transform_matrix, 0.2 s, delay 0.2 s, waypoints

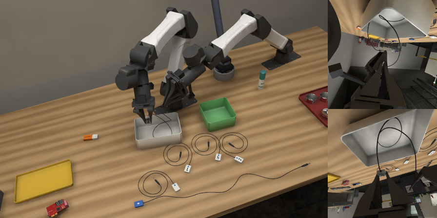R 191 -472 946, 49 -20 -85, 40 91 2, 19. L 177 -387 972, 15 -95 -28, 99 15 -1, 5. Camera 910 -663 1738, -66 24 -71, 44 89 -11
right matrix: -0.774 0.403 0.488 0.191 0.353 0.915 -0.195 -0.472 -0.525 0.022 -0.851 0.946; gripper: 0.019
left matrix: -0.047 0.988 0.146 0.177 0.272 0.154 -0.950 -0.387 -0.961 -0.005 -0.276 0.972; gripper: 0.005

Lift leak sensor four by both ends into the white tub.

right matrix: -0.812 0.356 0.463 0.198 0.334 0.933 -0.132 -0.474 -0.480 0.047 -0.876 0.871; gripper: 0.009
left matrix: -0.074 0.987 0.145 0.181 0.391 0.162 -0.906 -0.390 -0.917 -0.011 -0.398 0.905; gripper: 0.000
